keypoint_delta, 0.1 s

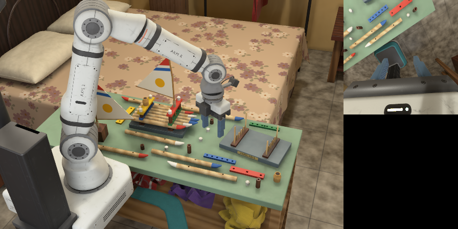R 86 843 1056, 1 100 0, 64 -1 -77, 61. Camera 1154, -3 59 80, 100 6 0

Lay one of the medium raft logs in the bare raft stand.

R493554525528500490472501511
